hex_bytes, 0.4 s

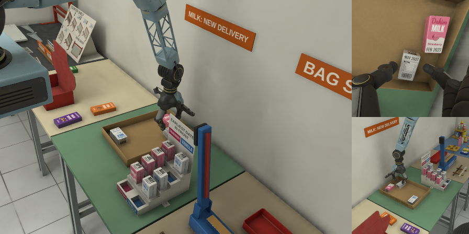R 40 846 1178, 5 100 5, 73 -7 67, 55, tips 0 -40 176, 30 124 157, 0 39 178, -30 122 159. Camera 925, 5 57 82, 100 -8 0

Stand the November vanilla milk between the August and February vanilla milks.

8087FA9798007FE826A27800800800800800800800800800800800800
